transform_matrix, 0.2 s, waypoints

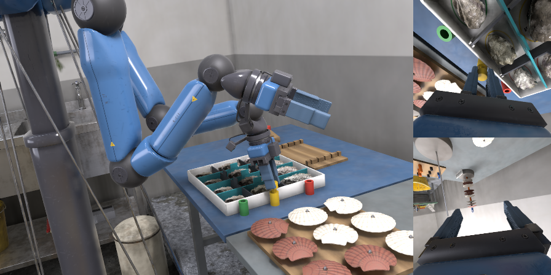R 459 -452 327, 77 -47 -43, 52 85 0, 94. L 461 -145 68, 15 -14 -98, 68 73 0, 22. Base. Camera 104 -1099 501, 18 95 -26, 97 -22 -13
right matrix: -0.362 0.525 0.770 0.459 0.225 0.851 -0.474 -0.452 -0.905 0.002 -0.426 0.327; gripper: 0.094
left matrix: -0.715 0.683 0.150 0.461 0.669 0.730 -0.140 -0.145 -0.205 0.000 -0.979 0.068; gripper: 0.022
base: 0.000 0.000 0.000

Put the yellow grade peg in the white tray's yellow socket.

left matrix: -0.715 0.683 0.151 0.461 0.668 0.730 -0.140 -0.144 -0.206 0.000 -0.979 0.063; gripper: 0.010
